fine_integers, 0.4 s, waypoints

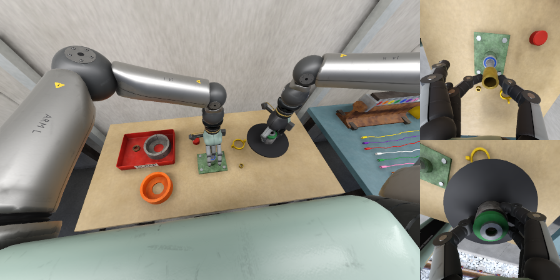R 461 -327 218, 0 0 -100, 47 -88 0, 51, tips 0 -33 144, 23 26 146, 0 36 146, -23 27 146. L 462 -66 164, -1 0 -100, 100 0 -1, 24, tips 0 22 145, 23 -78 145, 0 -19 146, -23 -80 145. Base. Head -7 56. Camera 127 -12 743, 55 -7 -83, -13 -99 0
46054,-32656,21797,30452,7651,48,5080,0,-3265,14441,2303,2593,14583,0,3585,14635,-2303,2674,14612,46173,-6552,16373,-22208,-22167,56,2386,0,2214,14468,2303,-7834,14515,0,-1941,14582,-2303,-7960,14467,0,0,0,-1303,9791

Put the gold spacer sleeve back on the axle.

46019,-32659,22020,30435,7647,50,3610,0,195,13196,2303,1187,14183,0,844,13776,-2303,1166,14209,46136,-6557,13311,-22223,-22170,49,928,0,1082,14077,2303,-7824,14523,0,-79,13890,-2303,-7922,14485,-7,-12,-2,-1317,9774
